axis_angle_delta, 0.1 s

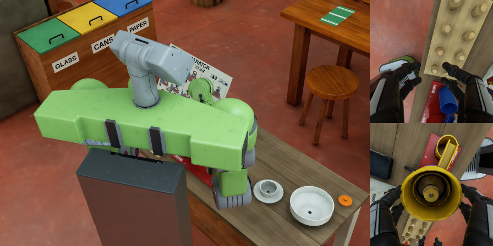R 496 9 921, 0 0 -100, -99 11 0, 108, tips 19 -62 147, 18 62 147, -18 61 147, -18 -62 147. L 542 280 859, 0 0 -100, 95 -31 0, 42, tips 18 29 147, 18 -29 147, -18 -29 146, -18 29 147. Base. Camera -713 -381 2174, 69 27 -68, 30 -95 -7

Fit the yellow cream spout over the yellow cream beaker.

right position: 0.0 0.0 -0.1; gripper: 11.1; thumb: 0.0 -0.2 0.0; index: 0.0 0.2 0.0; middle: 0.0 0.2 0.0; ring: 0.0 -0.1 0.0
left position: 0.0 0.0 0.0; gripper: 4.2; thumb: 0.0 0.0 0.0; index: 0.0 -0.1 0.0; middle: 0.0 0.0 0.0; ring: 0.0 0.0 0.0
base: 0.0 0.0 0.0
